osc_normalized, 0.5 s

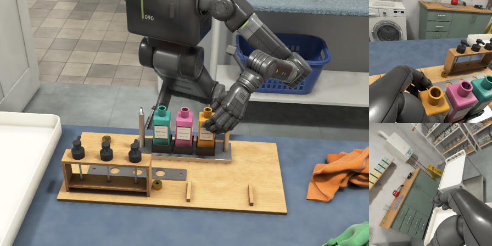R 497 -186 537, 83 53 -18, 50 -85 -17, 96, tips 15 -12 123, 21 106 124, 4 106 125, -13 107 122, -28 104 102. L 449 334 142, 22 -64 -73, -95 -32 0, 42, tips 15 -17 124, 21 -75 126, 4 -75 126, -13 -74 121, -28 -70 110. Base. Camera 1506 694 933, -75 -31 -59, -40 92 3

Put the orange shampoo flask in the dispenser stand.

[0.000, 0.000, 0.000, 0.000, 0.000, 0.000, -1.00, 0.000, 0.000, 0.000, 0.000, 0.000, 0.000, 0.000, 0.000, 0.000, 0.000, 0.000, 0.000, 0.000, 0.000, 0.000, 0.003, -0.001, -0.006, 0.000, 0.000, 0.000, 0.11, -0.005, 0.170, 0.038, 0.005, -0.098, 0.019, -0.003, -0.061, 0.013, -0.003, -0.032, 0.005, 0.000, 0.000, 0.000, 0.000, 0.000, 0.000]
